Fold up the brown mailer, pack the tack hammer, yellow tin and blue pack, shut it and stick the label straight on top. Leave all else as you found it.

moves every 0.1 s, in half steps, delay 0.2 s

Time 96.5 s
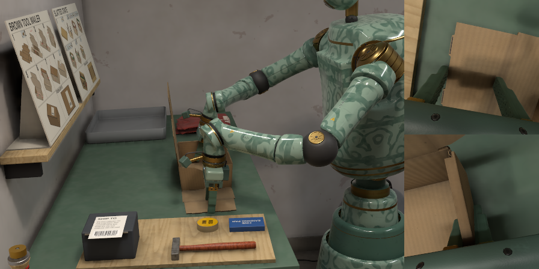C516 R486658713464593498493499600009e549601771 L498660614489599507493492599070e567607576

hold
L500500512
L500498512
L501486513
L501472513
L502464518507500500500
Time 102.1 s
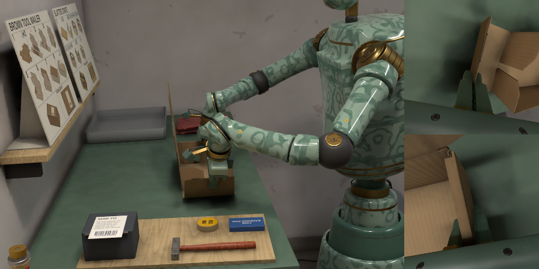C516 R486658711464593497493501600009e549602771 L500644620487590542493456590002e572604568

L498458534477500498500
L497462537476502499500
L497464540477502500500
L498468542478502499500
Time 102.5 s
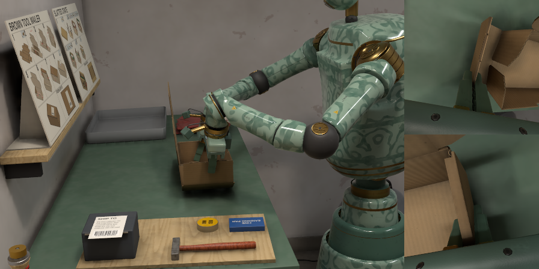C516 R486658712464593497493501600009e549602771 L499635626488596525492474596002e563598573

L500472545478500499500
L499478543478500499516
L498486527488502500500
hold
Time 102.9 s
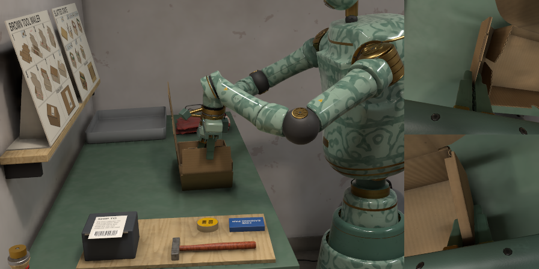C516 R486658712464593497493501600009e549602771 L499630634489599510492489599002e555592579

hold
L501498494503500501500
L502490468515500498500
L503484437528502496500
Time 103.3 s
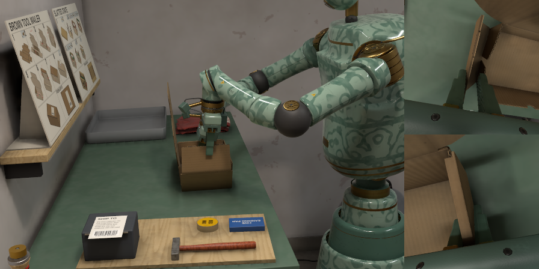C516 R486658712464593498493500600009e549602771 L498628637489599505493495600018e552589583

L505496417536502497500e557526436
L504516415536502497500e562536445
L502536416536502497500e560536456
L502548421533502496500e554534469
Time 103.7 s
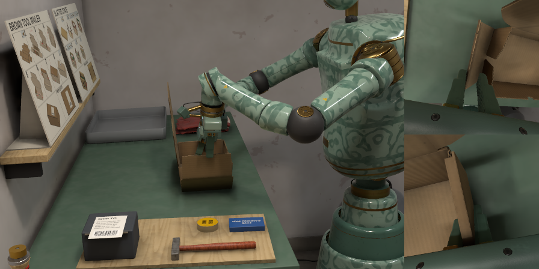C516 R486658712464593498493500600009e549602771 L499627623492596526493474596018e564594570

L500564429529502498500
L500576443528502499500
L498580471528502499500
L496576498528502499500
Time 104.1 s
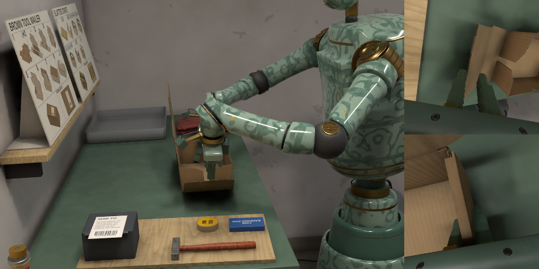C516 R486658712464593498493500600009e549602771 L499639607495587549494451587018e573602566

L494550536523500500500
L495518564518500503500
L496488569514500503500
L496466561510500501514
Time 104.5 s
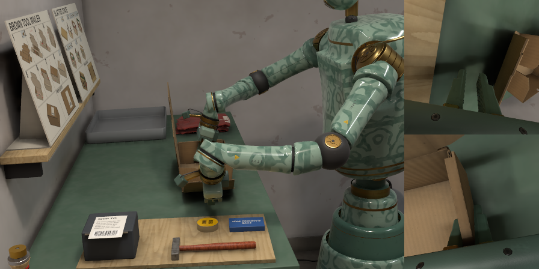C516 R486658712464593498493500600009e549602771 L498652610496576565494435575018e573609572

L497460559510500501500
L497462559513500501529
L497472563513500501500
L496482566513500501509
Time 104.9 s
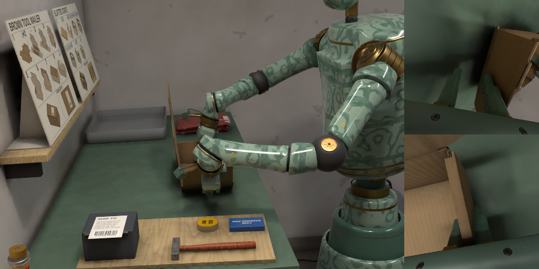C516 R486658712464593498493500600009e549602771 L497646623495570572495428569046e572610574

L497494568510502501500
L495498567507500500510
L495498567507500500500
L496492566507500500505
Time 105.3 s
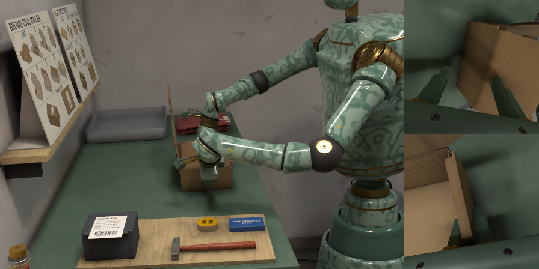C516 R486658712464593498493500600009e549602771 L496643638495563577495423563074e569613580

L497492556498500501500e486508530
L498496546487500499500
L498502532476500499500
L500510514466500498495
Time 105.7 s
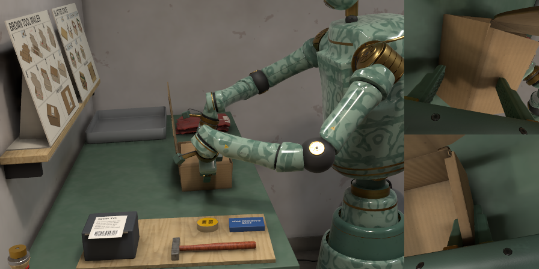C516 R486658712464593498493500600009e549602771 L495642650495563578495422563079e566614586

L500512507463500497500
L500510504463500497500
L499510503464498499500
L499510503463498502495
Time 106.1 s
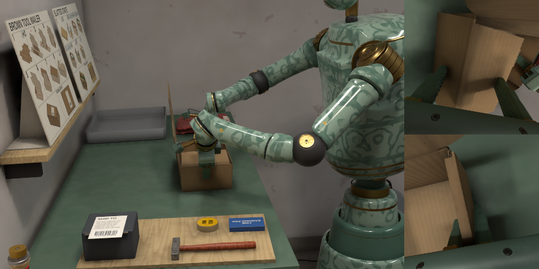C516 R486658712464593498493500600009e549602771 L495644654496580560494440580074e560609588

L498510504463498502500
L497510502464498503500
L496512500464498506500
L494510499464498506495
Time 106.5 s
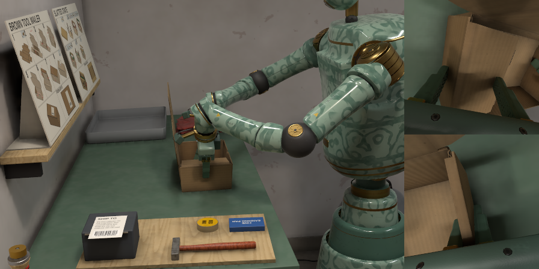C516 R486658712464593498494500600009e549602771 L494646654495593536493464593069e555604592

L494510499463498509500
L496510500466498510493
L493518497475498516500
L488526496484498524490
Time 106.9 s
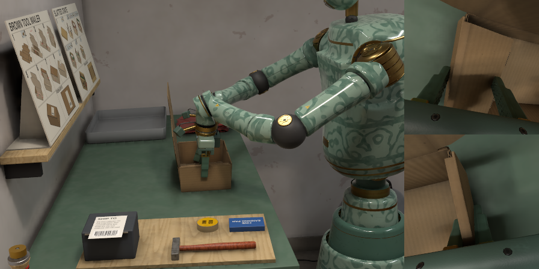C516 R486658712464593498494500600009e549602771 L493648654490599512493487599064e551601597

L486532490492498529490
L485532488497500533490
L488524484499500529490
L492514484499500522490
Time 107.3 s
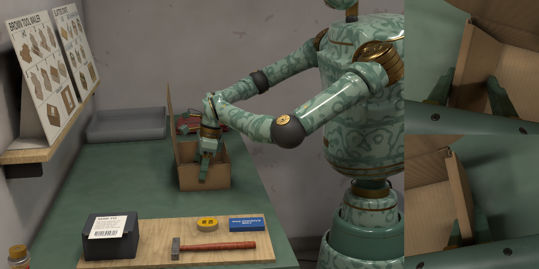C516 R486658713464593498494500600009e549602771 L491652652474597497492501600049e552603598

L497504483500500512480
L500502488500500504490
L500504488497500502490
L500504488496500500490
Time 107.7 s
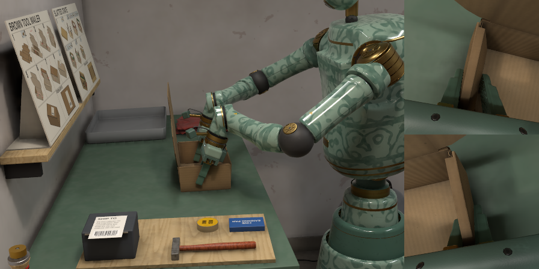C516 R486658712464593498494500600009e549602771 L489655649459591498493498600023e557607592

hold
L499506494497498499491
L500506496497498499492
L500506500497500499495
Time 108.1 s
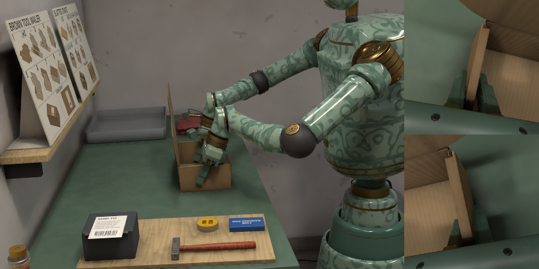C516 R486658712464593498494500600009e549602771 L489655648458591498493499600017e557607591

L500506500497500499495
hold
hold
L501512497
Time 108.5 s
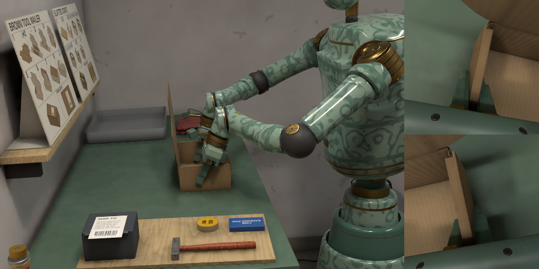C516 R486658712464593498494500600009e549602771 L489655647458591497493500600009e557607591

L501518494499498498506
L502522492493498500500
L503524489487498499510
L501524487483498496505
L499506491486498500500
